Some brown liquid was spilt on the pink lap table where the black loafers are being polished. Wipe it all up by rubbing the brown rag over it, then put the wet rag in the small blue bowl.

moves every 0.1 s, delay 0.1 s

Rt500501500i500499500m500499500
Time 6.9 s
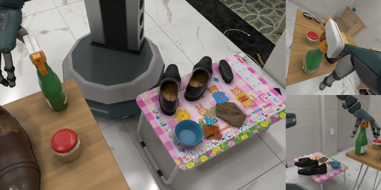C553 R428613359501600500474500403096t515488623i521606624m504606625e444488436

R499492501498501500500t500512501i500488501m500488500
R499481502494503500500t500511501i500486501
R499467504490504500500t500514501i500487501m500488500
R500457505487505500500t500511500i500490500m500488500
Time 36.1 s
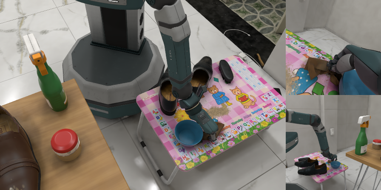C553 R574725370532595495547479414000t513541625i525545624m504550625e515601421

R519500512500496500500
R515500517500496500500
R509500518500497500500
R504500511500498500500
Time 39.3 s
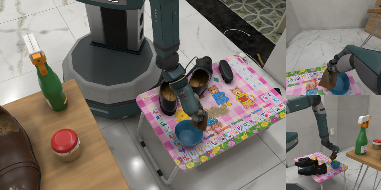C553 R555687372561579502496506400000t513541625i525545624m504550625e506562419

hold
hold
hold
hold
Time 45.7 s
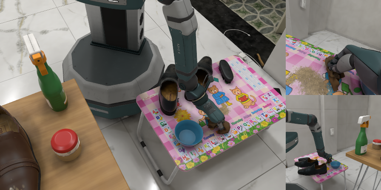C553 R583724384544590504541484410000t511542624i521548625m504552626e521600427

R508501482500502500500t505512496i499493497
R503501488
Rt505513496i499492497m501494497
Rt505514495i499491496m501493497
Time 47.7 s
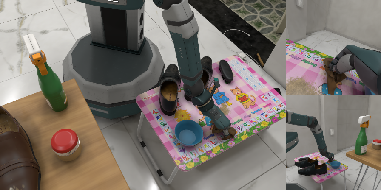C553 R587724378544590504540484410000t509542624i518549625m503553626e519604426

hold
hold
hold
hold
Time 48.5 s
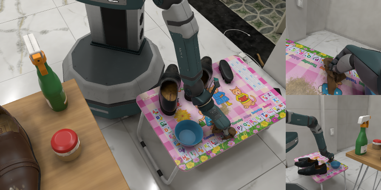C553 R587724378544590504540484410000t509542624i518549625m503553626e519604426

R500501509496495504500
R500501511496493505500
R500501512495493505500
R500501512495493505500
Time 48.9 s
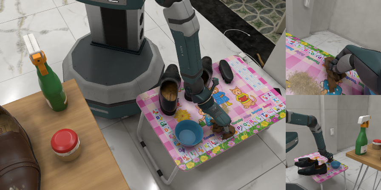C553 R586724381539592502548482414000t509542624i518549625m503553626e520603427

R499502513495493505500
R495502516496494504500
R489501517498496503500
R482502513499499501500
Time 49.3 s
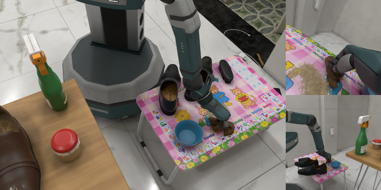C553 R584724387533594499557479421000t509542624i518549625m503553626e522599428

R478502509500501500500
R475501505500502500500
R474502502500503501500
R474502499500503501500
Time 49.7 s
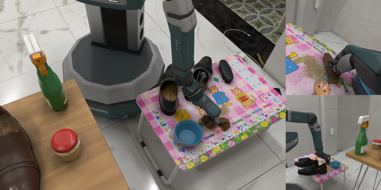C553 R575724389533594498555479420000t509542624i518549625m503553626e521597427

R475502496500504500500
R478502491500504500500
R483502487500504501500
R495502484501503500500
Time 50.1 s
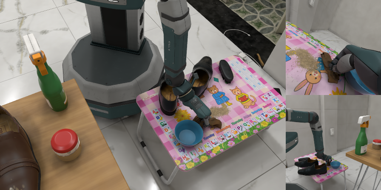C553 R566724386533594496551479417000t509542624i518549625m503553626e518596424

R507501484
R517501488500499500500
R522501493499497500500
R524501498500497500500t508520493i502487495
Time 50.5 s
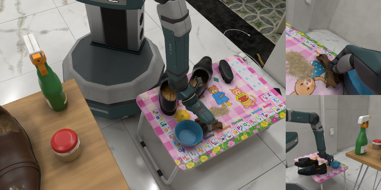C553 R570724381533594496550479416000t509542624i518549625m503553626e517597423

R525501501500497500500t508522492i502486494
R525501504500496500500
R523501507500496500500
R519502512500496500500
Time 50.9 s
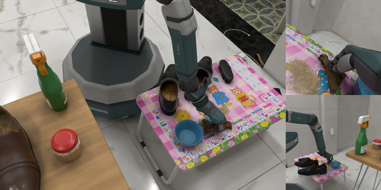C553 R581724382532595498555480419000t509542624i519549625m503553626e520600426

R512502517500496500500
R499501517
R486501514500500499500
R478501509500502499500
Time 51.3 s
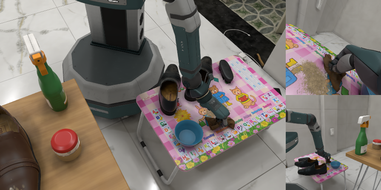C553 R583724388532595499558479421000t509542624i518549625m503553626e522600429

R475501505500502500500
R474502502500503500500
R474502500501504500500
R474501497501504501500
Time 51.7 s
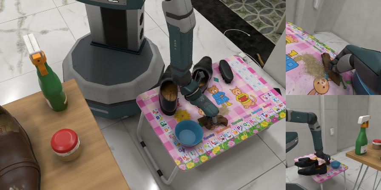C553 R573724390533594498555479419000t509542624i518549625m503553626e521597427

R475502493500504501500
R482502487500504500500
R492501482500504500500
R504501483
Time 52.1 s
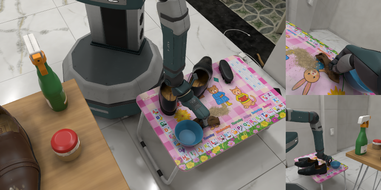C553 R565724386533594496550479416000t510542624i518549625m503553626e518595423

R515502486500499500500
R521501492500498500500
R523501497500497500500
R524502500500497500500
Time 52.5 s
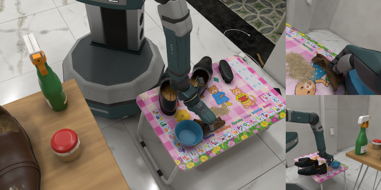C553 R572724381532595497551480416000t509542624i518549625m503553626e517597423

R524501502500497500500
R523495505501498499500
R519487506502500498500
R509471502504504495500t507516495i501490496m501492497
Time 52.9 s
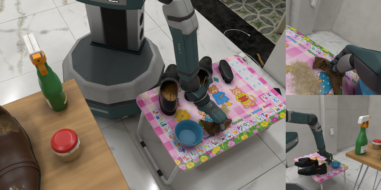C553 R582723383533594499554480418000t509542624i518549625m503553626e520599426

R499456498507508493500t506511497i502493498m501494498
R494450497509511493500t506512496i502492497
R491451497509511493500t506515495i500491497m501493497
R485457496509512492500t506517494i499491496
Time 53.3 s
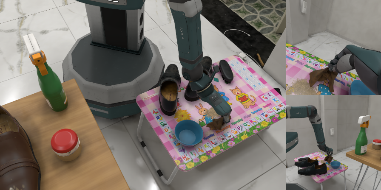C553 R582704382542591504541485410000t510540625i522547625m503553626e520584426

R478465493509513492500t506519493i498490496m501492496
R471476490508514493500t506521493i498488495
R466485489507514493500t507523491i498487494m502491495
R463492488507515493500i498487494
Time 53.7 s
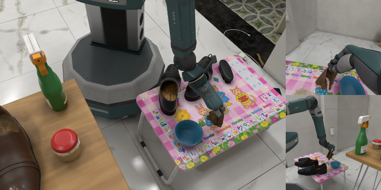C553 R572691379553584505521493402000t510541625i521548625m503553627e515568425

R461495487507515494500t507523491
R461497487506514494500t507520493i501488496m500491496
R464497488505513494500t506519493i500490496m500492496
R471497490504511495500t506517494i500491496m500493496
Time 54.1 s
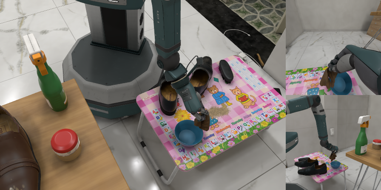C553 R556688373562579501499502400000t510540625i520548625m504553627e507564420

R479498493503508497500t506512496i500493497m501494497
R489500496
Rm500494497
hold
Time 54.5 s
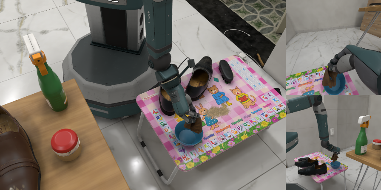C553 R549688370565576498489506401000t511541625i522548625m504553626e503562417

hold
hold
hold
hold
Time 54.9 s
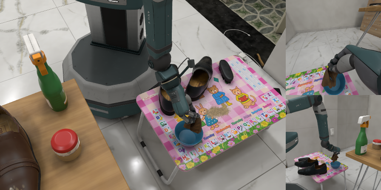C553 R549688370565576498490506401000t510541625i522548625m503553626e503562417

hold
hold
hold
hold
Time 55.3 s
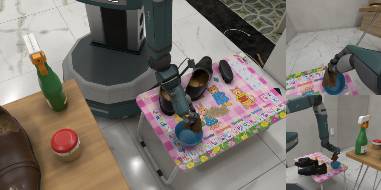C553 R549688370565576498490506401000t510541625i522548625m503553626e503562417

hold
hold
hold
hold
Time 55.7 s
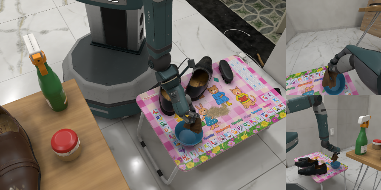C553 R549688370565576498490506401000t510541625i522548625m503553626e503562417

hold
hold
R511501505499497500500
R523502510498493501500
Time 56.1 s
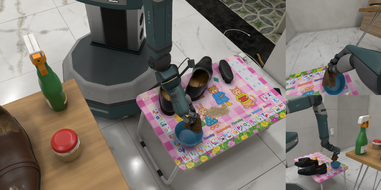C553 R549688370565576498490505401000t510541625i522548625m503553626e503562417

R534503514498490503500
R542504517497488503500
R547504519497487503500
R547505520496487503500t506513496
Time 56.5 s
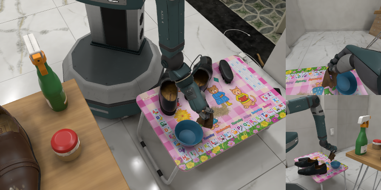C553 R565689377562579504506501400000t510541625i522548625m503553626e510565421

R543513518496487504500t506515495i498492497m501493497
R536522515496489504500t506517494i498491496
R522530510496492503500t506519493i498489495m501492496
R510536506496494503500t507521493i499488495m501491496
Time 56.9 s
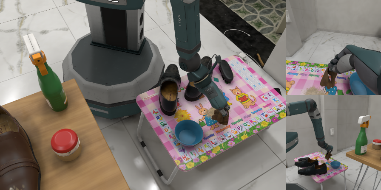C553 R582697385556582510523496403000t510541624i520548625m504553626e518572427

R503540502496495503500t507523491i500487494m501490495
R500540501496496502500i500486494
R500539500496497502500
R499537500497497502500t507520493i501488495m501491496
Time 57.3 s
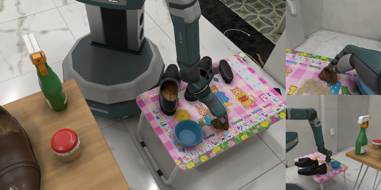C553 R583714386552585509531492405000t510541625i521548625m504553627e521589427

R495526499498498502500t506518494i498491496m501492496
R492514496499500501500t506520493m501491496
R493505488499502500500t506514496i497497499m500493497
R496502481500503500500t506512497i498497499
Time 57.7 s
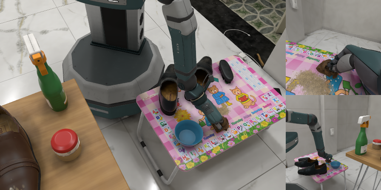C553 R581724384550587507532489406000t510541625i522545624m505553627e520600426

R500502478501503500500t506514496i498495498
R502502478500503500500t507516495i499493497m501492496
R505502478500502500500t507518494i499492496
R509502481t507520493i499490496m501491496
